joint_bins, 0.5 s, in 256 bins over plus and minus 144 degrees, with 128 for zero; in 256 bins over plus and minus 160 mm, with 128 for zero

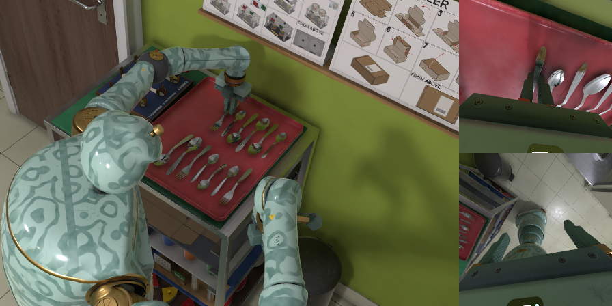R joints 132 38 -99 116 -96 110 -140, 387 -142 1151, 0 0 -100, 0 -100 0, 110. L joints 88 59 -96 50 126 -95 62, 511 559 891, -6 -4 -100, 68 -73 -1, 10. Torso joints 322. Base. Camera 74 -727 2225, 22 62 -75, 96 -26 7

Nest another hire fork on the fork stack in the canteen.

128 128 128 128 128 128 128 255 131 136 127 145 126 127 137 14 128 128 128 128
